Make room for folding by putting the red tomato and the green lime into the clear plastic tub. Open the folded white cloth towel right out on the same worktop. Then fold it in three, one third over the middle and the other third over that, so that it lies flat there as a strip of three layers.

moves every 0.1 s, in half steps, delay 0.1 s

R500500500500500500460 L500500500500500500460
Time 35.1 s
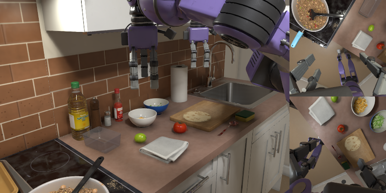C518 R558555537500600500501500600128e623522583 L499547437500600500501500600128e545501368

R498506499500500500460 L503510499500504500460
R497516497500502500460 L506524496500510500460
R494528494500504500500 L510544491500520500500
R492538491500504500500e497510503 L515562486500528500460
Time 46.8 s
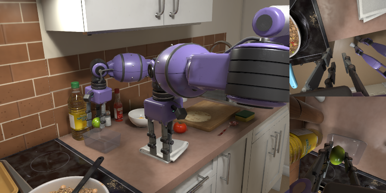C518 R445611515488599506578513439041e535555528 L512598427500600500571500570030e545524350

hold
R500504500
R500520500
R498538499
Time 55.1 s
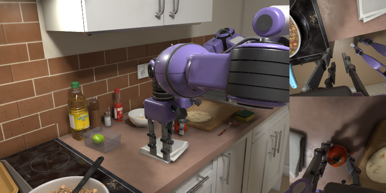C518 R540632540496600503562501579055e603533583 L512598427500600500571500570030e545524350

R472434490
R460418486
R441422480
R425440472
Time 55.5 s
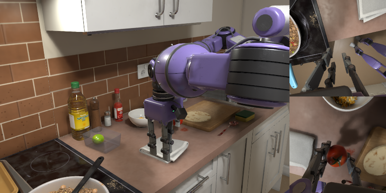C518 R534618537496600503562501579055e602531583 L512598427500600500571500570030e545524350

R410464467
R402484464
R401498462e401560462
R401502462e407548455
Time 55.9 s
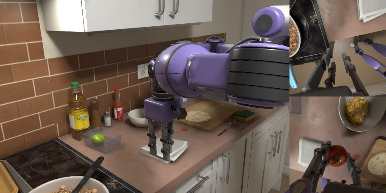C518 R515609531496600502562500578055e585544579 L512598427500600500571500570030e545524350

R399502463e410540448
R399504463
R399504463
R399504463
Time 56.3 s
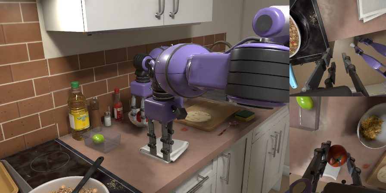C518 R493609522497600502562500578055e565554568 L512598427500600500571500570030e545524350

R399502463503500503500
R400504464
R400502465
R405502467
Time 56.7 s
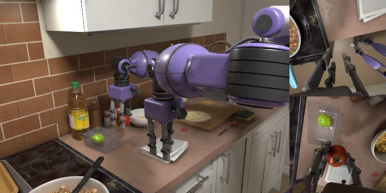C518 R471610514497600503562499578055e547557550 L512598427500600500571500570030e545524350

R424502474
R446502484
R472502495
R491502501
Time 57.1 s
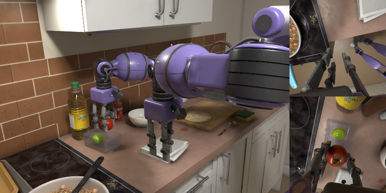C518 R454610507497600503562499578055e536555532 L512598427500600500571500570030e545524350

hold
hold
hold
hold
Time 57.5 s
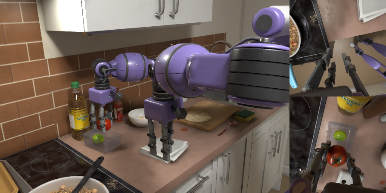C518 R453610508496600503562500578055e536555531 L512598427500600500571500570030e545524350

R500518500
R503538499500498500500
R505552498
R505556498499498502500
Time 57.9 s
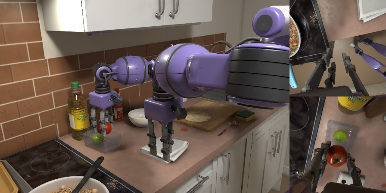C518 R454616507496600503561500579055e536557531 L512598427500600500571500570030e545524350

R505552498499498502500
R504546499500498500500
R501536498
R500532500
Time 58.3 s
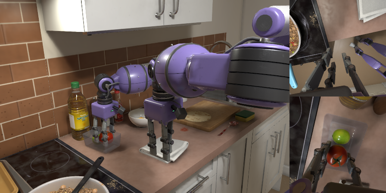C518 R455627507496600503560500580055e537563532 L512598427500600500571500570030e545524350

R500516500
hold
R500498500
hold
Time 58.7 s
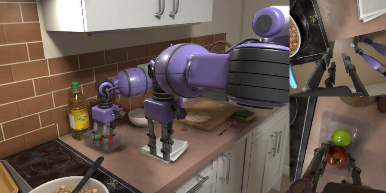C518 R454630507496600503560500580055e537565531 L512598427500600500571500570030e545524350

R500500500500500500506
hold
R500500500
hold
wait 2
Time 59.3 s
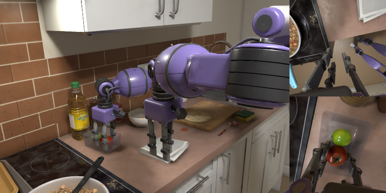C518 R454631507496600503560500580061e537565531 L512598427500600500571500570030e545524350

hold
hold
R500496500
R500480500
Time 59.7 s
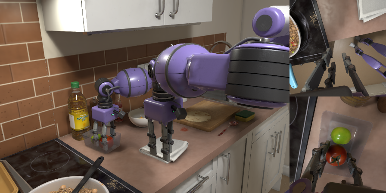C518 R454630507496600503560500580061e537565531 L512598427500600500571500570030e545524350

R501458498
R503436499
R509426499
R534434499
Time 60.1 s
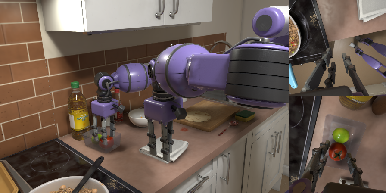C518 R455622507495600503560500580061e537561532 L512598427500600500571500570030e545524350

R562450498499500497500
R585474500498502495500
R598492498496502494500
R604504498
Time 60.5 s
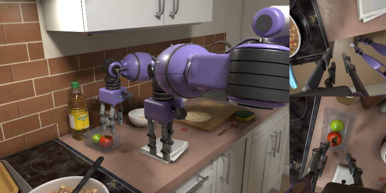C518 R464611506496600503560500580061e543557544 L512598427500600500571500570030e545524350

R604504498498500495500
R604506498496502494500
R604508498e554506552
R604512498494502498500
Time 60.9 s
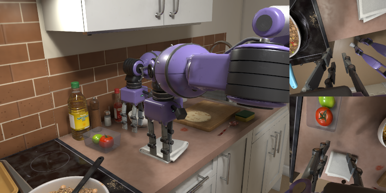C518 R489611506498600501561501579061e555557559 L512598427500600500571500570030e545524350

R603514495491502501500
R602514497490502503500
R602514497490500503500
R601516497490500503500
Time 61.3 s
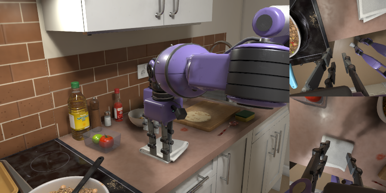C518 R512613505495600496562506578061e570556571 L512598427500600500571500570030e545524350

R594516497492502504500
R573514496493502502500
R552510497494500500500
R526506498
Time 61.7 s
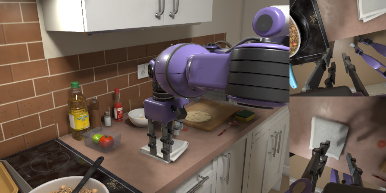C518 R532616505491599491562513577061e585550579 L512598427500600500571500570030e545524350

hold
R500500500
hold
R500502500500500500472
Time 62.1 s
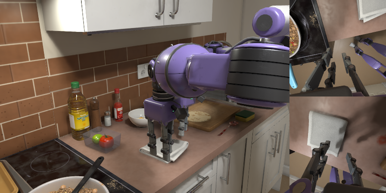C518 R535617504492599489562514577061e588548581 L512598427500600500571500570030e545524350

R500518500500502500500
R498534499
R497544497500502500500
R497546497
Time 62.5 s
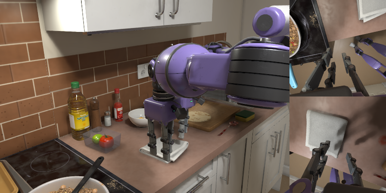C518 R535621504492599489563513577061e587550580 L512598427500600500571500570030e545524350

R501538498
R500524500
R500512500
R500504500500502500500
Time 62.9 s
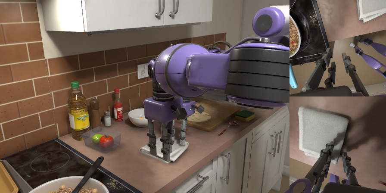C518 R535629504491599489563514576033e586555580 L512598427500600500571500570030e545524350

hold
hold
R498498495500500500467
R492498491e489500496
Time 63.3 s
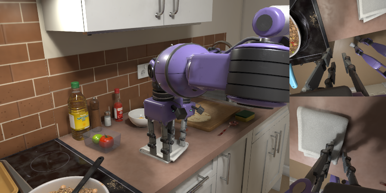C518 R535629504491599490564514576033e586556580 L512598427500600500571500570030e545524350

R491498490
R491498490
R494500492
R496500494
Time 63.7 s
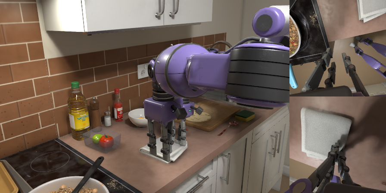C518 R533629502491599490564513576000e584557579 L512598427500600500571500570030e545524350

hold
hold
hold
R500498500
hold
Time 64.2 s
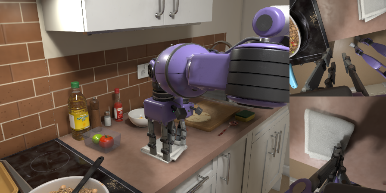C518 R533629501491599490564513576000e583557578 L512598427500600500571500570030e545524350

hold
hold
R501508496511498491500
R503512491521500482500
R510508472517504487500
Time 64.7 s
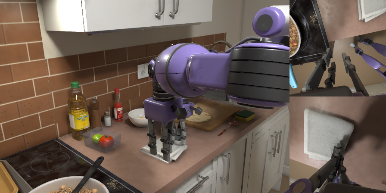C518 R533629501492599491564512576000e580559577 L512598427500600500571500570030e545524350

R518502455506506496500
R523500446501506498500
R523500446500508500500
R523502446500508500500
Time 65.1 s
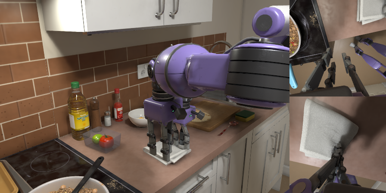C518 R536630492500600500567500574000e570566570 L512598427500600500571500570030e545524350

R518498449500512500500
R494484468500532500500
R472470488500554500500
R456464500500568500500
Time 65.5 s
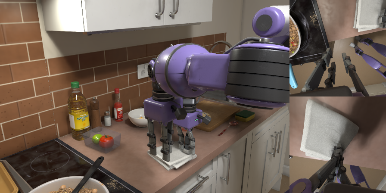C518 R538629483500600500577500564000e563571563 L512598427500600500571500570030e545524350

R448468503500576500500
R442478503500580500500
R442488503500580500500
R442496508500580500500
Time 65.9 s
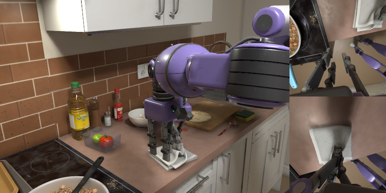C518 R527622483500600500599500512000e559570560 L512598427500600500571500570030e545524350

R445496513499580502500
R447498520499578502500
R449500527501578503500
R453500532502580501500
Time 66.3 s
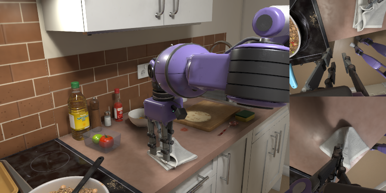C518 R515621486501600500588499453000e557571558 L512598427500600500571500570030e545524350

R456500536500580500500
R461502539499578502500
R466502543501578503500
R469502546502580501500
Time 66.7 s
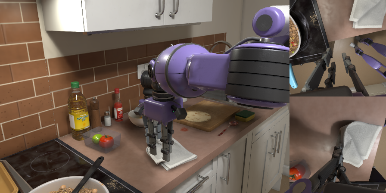C518 R505621493501600500545499411000e558572558 L512598427500600500571500570030e545524350

R475504548502580501500
R481506550501578503500
R487508550499578502500
R495512551500580500500
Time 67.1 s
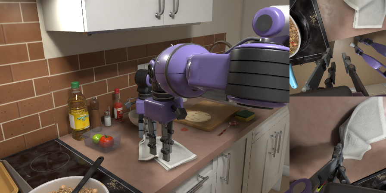C518 R499622504500600500485500401000e561572561 L512598427500600500571500570030e545524350

R500516549500580500500
R503522547502578501500
R505526546502576501500
R508524539500564500500
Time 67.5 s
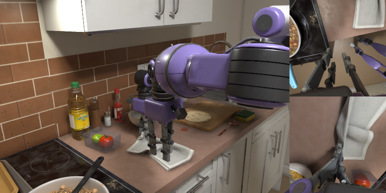C518 R499626515500600500431500428000e566573565 L512598427500600500571500570030e545524350

R507520530500548500500
R503510516502526501500
R501502503502508501500
R501500498500502500500
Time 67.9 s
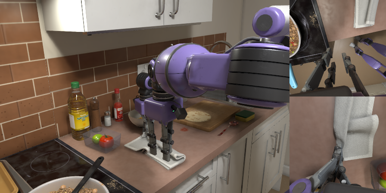C518 R500630522500600500409500458000e570574568 L512598427500600500571500570030e545524350

hold
hold
hold
hold
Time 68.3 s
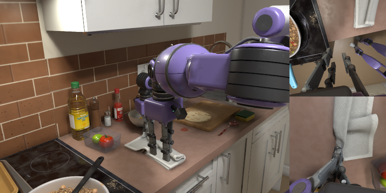C518 R500630522500600500409500459000e571574568 L512598427500600500571500570030e545524350

hold
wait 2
R500500500500500500530
hold
hold
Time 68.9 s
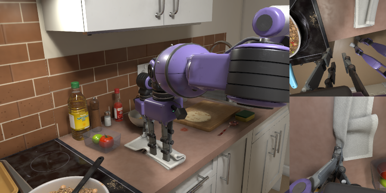C518 R500630522500600500409500458000e571574568 L512598427500600500571500570030e545524350

hold
hold
hold
hold
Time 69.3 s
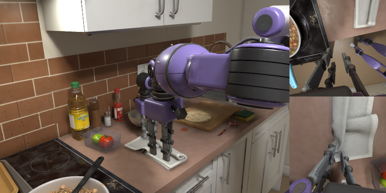C518 R500630522500600500409500459021e571574568 L512598427500600500571500570030e545524350

hold
hold
hold
R498494499 L499500502
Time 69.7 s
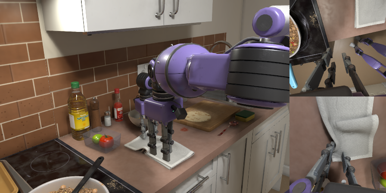C518 R500630522500600500409500459030e571574568 L512598427500600500571500570030e545524350

R497478497 L500502506
R495458496500498500500 L501506511
R492440491500492500500 L502508518
R487438487500476500500 L503510522
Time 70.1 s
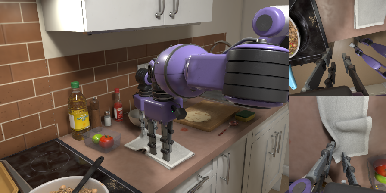C518 R500625521500600500409500458030e569572568 L512598428500600500571500570030e544524351

R487460487500444500500 L501512528
R487486487501418498500 L502516532
R488496485501408498500 L502516537
R486496485500406500500 L502516539
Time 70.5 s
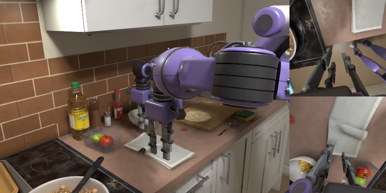C518 R497616518500600500439500421030e565568566 L513602435500600500571500570030e541526356

R486498485500406500500 L503518541
R486498485500406500500 L503518541e482506534
R488498485500406500500 L503518541e483504537
R487498487498408499500 L503518541e484510535
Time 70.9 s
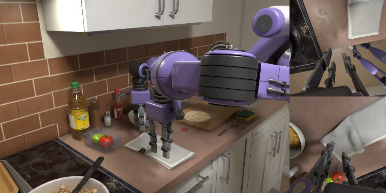C518 R494615514500600501507501400030e561567563 L513606444500600500571500570030e536528364

R486498485498408499500 L503518541e485508537
R487502483500406500500 L503520541
R484502484499406502500 L503518541
R483502481500406500500 L505520542
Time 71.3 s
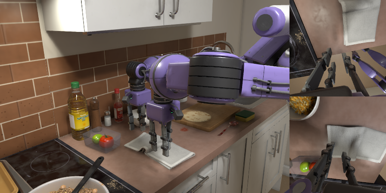C518 R491615511501600500564500424030e558565560 L514609452500600500571500570030e533530372

R483502481500406500500 L503518541
R483502481500408500500 L502516539
R483504481500408500500 L503516535
R482504479499406502500 L503514533
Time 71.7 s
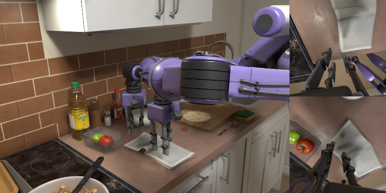C518 R487616507501600501600500494030e554565557 L514614462500600500571500570030e530533381

R484506480499408502500 L502512526
R487504483500414500500 L501510522
R487502487500430500500 L500508517
R491504490500450500500 L501504511
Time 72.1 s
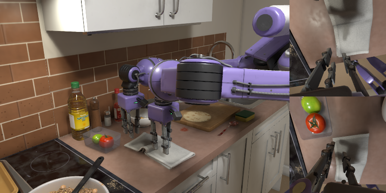C518 R484617503500600500582500558030e551564553 L515616468500600500571500570030e529535387

R495502496500476500500 L501502504
hold
hold
R508514507500494500500 L509516510500504500500
